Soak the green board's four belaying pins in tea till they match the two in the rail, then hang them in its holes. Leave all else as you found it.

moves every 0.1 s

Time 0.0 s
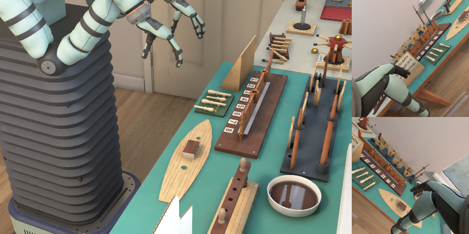C533 R488632530500600500591500459080t513490603i518589604m503590605e413639543 L505651613500600500409500541081t513510603i518411604m503410605e430646652

R499499500 L499499500
R499501500e500502494 L499501500e504502507
R499507500e500508484 L499507500e510508519
R499514500e501516478 L499515500e514514525
R500521500e501521476 L499521500e516518527
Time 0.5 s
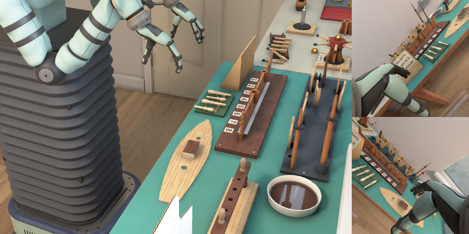C533 R487638530500600500591500459080t513490603i518589604m503590605e412643537 L505656614500600500409500541081t513510603i518411604m503410605e433649659

R500526500e499523475 L500525500e516518529
R499525500501500501500e500522477 L500525500500500501500e513518523
R499520500e503520483 L499520501e507519510
R499518500e503520487 L498517500e503520502
R498517500e503520488 L498517500e501521500
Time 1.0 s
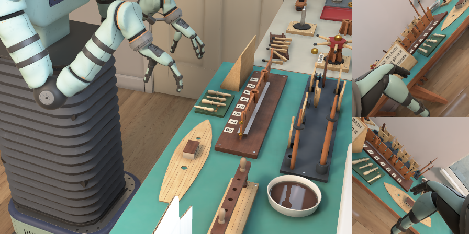C533 R488652529499600500591501459080t513490603i518589604m503590605e413655526 L505670614499600501409499541081t513510603i518411604m503410605e439660668

R499516500e505520488 L499516500e501521499
R500516500e505520487 L500516500e502522498
R499517500e505519485 L500517500e502522499
R499516500e506519484 L499516500500500499500e501522499
R499512501500500499500e509520489 L499513500e502523496
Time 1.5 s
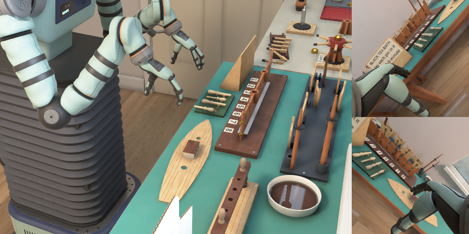C533 R488662529499600500591501459080t513490603i518589604m503590605e415665518 L505680613499600501409499541081t513510603i518411604m503410605e439672668

R498506501e511518498 L499507500e504520494
R499500500e507509501 L499500501e503510496
R499497500e502500500 Le501501499
Re499498497
hold
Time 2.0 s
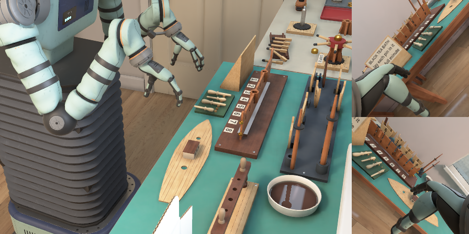C533 R487662530500600500591500459080t513490603i518589604m503590605e418670518 L505680614500600500409500541081t513510603i518411604m503410605e440677666

hold
hold
Ri499500500m500492500
Ri497500500m500471494
Ri496500500m501453476 L499499500
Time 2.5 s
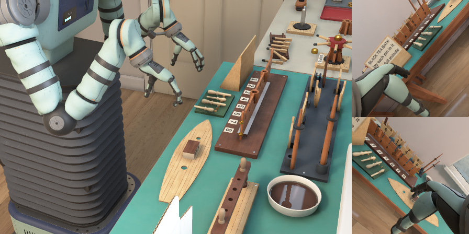C533 R487662530500600500591500459077t513490603i516589604m503571603e418670518 L505680614500600500409499541081t513510603i518411604m503410605e440677666

Ri496500500m502457464
Rm502476467
hold
Rm500498492
Rm500499495
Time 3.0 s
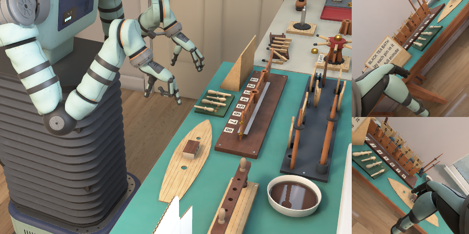C533 R488662530500600500591501459060t513489603i513588604m505537566e418670518 L505681614500600500409499541081t513510603i518411604m503410605e440677666

R500499497499501500500t500503501i500496501 L496501499499500500500
R503499489498504501500t500509501i500490501 L488505496499501503500
R506499479498508503500t500511501i500488501 L478511493499502506500e488499502
R509498468497512504500t500512500i500491499 L468516490499503509500e486497510
R511498459496514505500t500511500i500492499 L461519488498504512500e484497511
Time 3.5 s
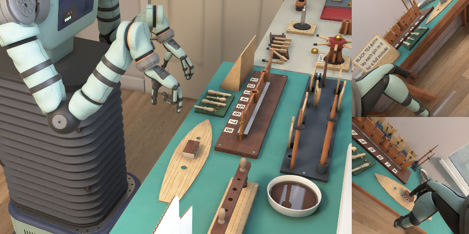C533 R491662518494600497584503446040t513502605i513574605m505536563e421669517 L494687610489599499411491544081t513510603i518411604m503410605e435676668

R511498455496516505500t500512500i500490500 L459519488498503512500e480498505
R510499453495517504500t500513500i500488500 L463517489498503511500
R507499452495517504500t500511500i500488500 L473512492498502509500
R505498451496517503500t500510500i500488500 L482507495499501506500
R503498452496517502500t500508500i500495500e505485476
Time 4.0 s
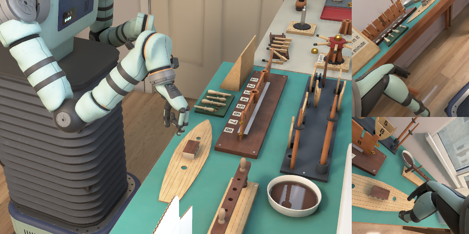C533 R495662491484599494563505422016t513518605i513558606m505536563e428663510 L478694605473596497415478548081t513510603i518411604m503410605e426675670

R501498451496518502500t500508500i500495500e503484474 L498500500
R498498451496518501500t500505499i500492498m500500499e502484476
R496497452497517501500t499500500i500499500e501484478 L499499501
R494496453497517500500t500502499i500498499e502484479
R492494453497518500500t501515496i502487496m500500499e502483481
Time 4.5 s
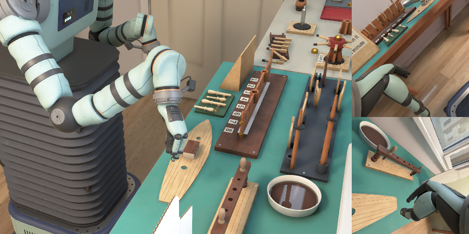C533 R493662465479598495533503406008t513524604i513553605m505536562e429654498 L478694606473596497415478548081t513510603i518411604m503410605e425675670

R490490454497518500500t500502500i499500500m500500501e503482482
R487487456498518499500t501507498i501494498m500501500e503482483
R485485457498518499500t500494502i499508502m500500501
R484484459498517499500
R482483461498517498500t499495502i499506502
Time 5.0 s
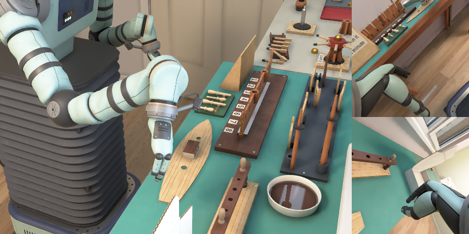C533 R486655441480598500499500400005t513527604i513552605m505536563e431644490 L478694605473596497415478548081t513510603i518411604m503410605e425675670

R480483462498517498500
R479484466499517498500e500479485
R481485472500515498500
R486488480499510499500
R491492488499506499500
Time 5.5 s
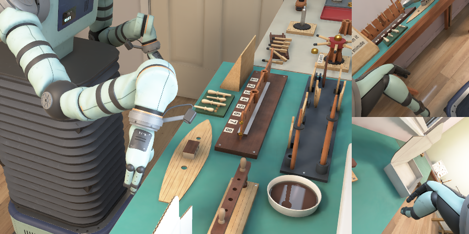C533 R477649425483598505473500404007t513525605i513553605m505536563e432634483 L478694605473596497415478548081t513510603i518411604m503410605e425675670

R495495496
R498497500
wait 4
R499497502
R498497503 L499498501
hold
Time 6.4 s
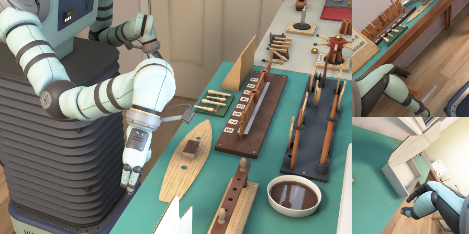C533 R476648424484599505472500404007t513525605i513553605m505536563e431634483 L478694605473596497415478548081t513510603i518411604m503410605e425675670

hold
hold
R500497501 L500499501 B500502500
B500507499
B500513498
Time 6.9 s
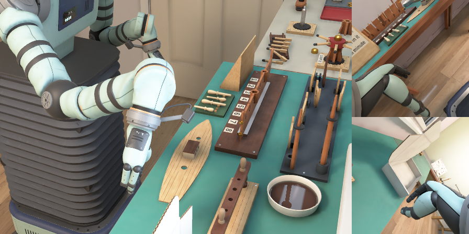C533 R476648425484599505472500404007t513525605i513553605m505536563e432634484 L478694607473596498415478548081t513510603i518411604m503410605e426675671

R500497504 B500521498
B500528497
B500535496
B499541495
B499547494
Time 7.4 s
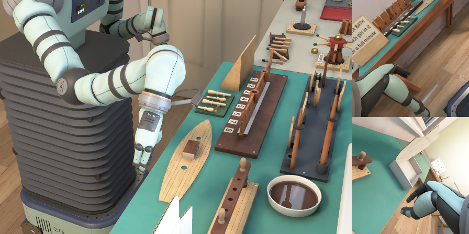C533 R481648442484599505471500404007t513525605i513553605m505536563e437634499 L486694623473596498416478549081t513510603i518411604m503410605e434675686

B500552494
B500556494
B500560493
B500564492
B500567492
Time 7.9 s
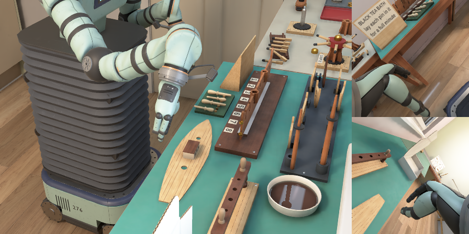C533 R490648470484599506468500405007t513525605i513553605m505536563e448634527 L501694651473596499417478551081t513510603i518411604m503410605e449675714

B500568492
B500570492
B500570492
B500570492
B499568492
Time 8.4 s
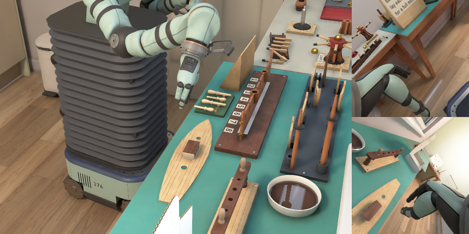C533 R502648503484599506465500406007t513525605i513553605m505536563e461634561 L518694683473596499419478554081t513510603i518411604m503410605e469675748

B499567492
B500564492
B500561493
B500558493
B500552494
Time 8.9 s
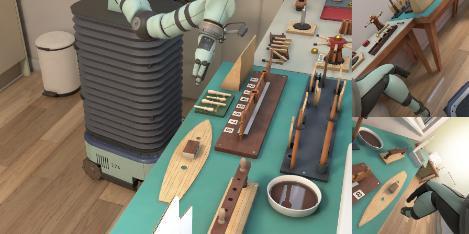C533 R514648531484599506462500407007t513525605i513553605m505536563e474634591 L535694711473596500421478556081t513510603i518411604m503410605e487675778

B500547495
B500541495
B500535495
B500529496
B500522498
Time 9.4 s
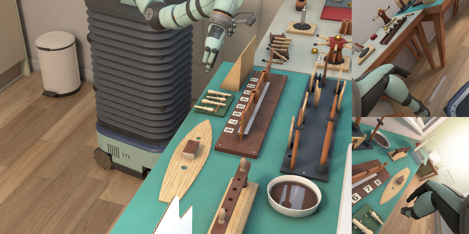C533 R521648548484599506461500408007t513525605i513553605m505536563e483634609 L545694727473596500421478558081t513510603i518411604m503410605e500675796

B500515499
B500508499
hold
hold
hold
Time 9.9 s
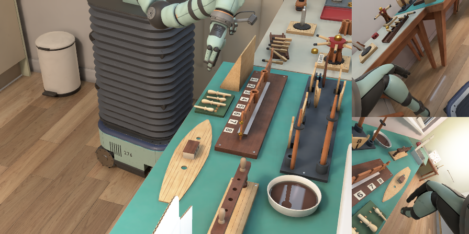C533 R522648550484599507461500408007t513525605i513553605m505536563e485634613 L546694729473596501422478558081t513510603i518411604m503410605e502675800

hold
hold
R500508502
R500520502
R499530502
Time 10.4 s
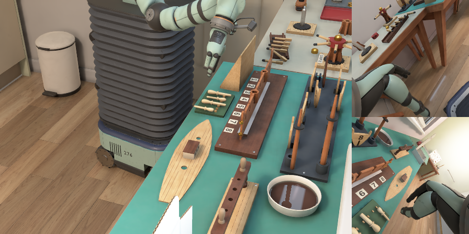C533 R522655550484599507461500408007t513525605i513553605m505536563e484636613 L546694729473596501422478558081t513510603i518411604m503410605e502675800

R499536503
R500532503
R500524502500500500500
R500515502
R500507502
